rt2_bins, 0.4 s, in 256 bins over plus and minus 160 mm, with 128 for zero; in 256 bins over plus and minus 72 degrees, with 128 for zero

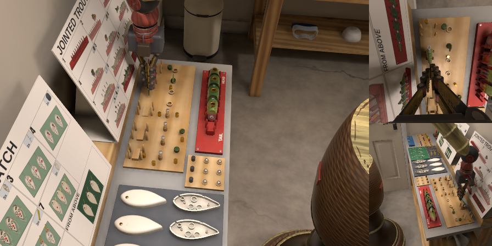R 717 -147 69, 0 0 -100, -98 -19 0, 2. Base. Camera 397 633 852, 17 -63 -76, -96 -28 2

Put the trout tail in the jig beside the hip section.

0 89 150 158 128 128 128 254 128 128 128
